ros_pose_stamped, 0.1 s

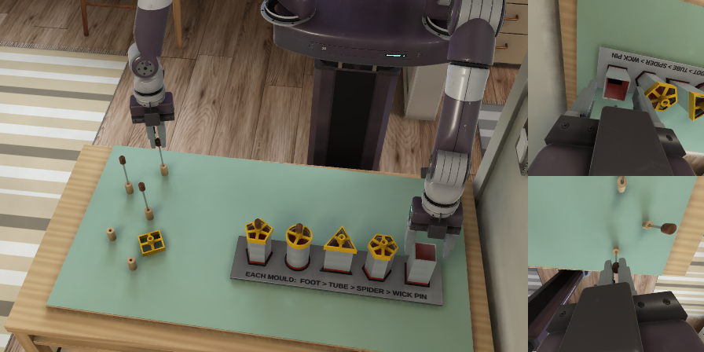R 335 -463 981, 12 3 -99, 26 -97 0, 12. L 552 164 979, 13 2 -99, 0 -100 -2, 66. Base. Camera 1284 -67 2018, -64 -9 -76, -14 99 0
right_pose: {position: {x: 0.3347, y: -0.4631, z: 0.9807}, orientation: {x: -0.990, y: -0.131, z: -0.060, w: 0.008}}
right_gripper: {position: 0.0125}
left_pose: {position: {x: 0.5523, y: 0.1639, z: 0.9795}, orientation: {x: -0.998, y: -0.001, z: -0.064, w: 0.010}}
left_gripper: {position: 0.0663}
base: {forward: 0.0000, left: 0.0000, turn_left: 0.000}

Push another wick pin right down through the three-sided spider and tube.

right_pose: {position: {x: 0.3352, y: -0.4630, z: 0.9796}, orientation: {x: -0.989, y: -0.131, z: -0.061, w: 0.007}}
right_gripper: {position: 0.0000}
left_pose: {position: {x: 0.5390, y: 0.1651, z: 1.0097}, orientation: {x: -0.998, y: -0.001, z: -0.059, w: 0.009}}
left_gripper: {position: 0.0940}
base: {forward: 0.0000, left: 0.0001, turn_left: 0.000}
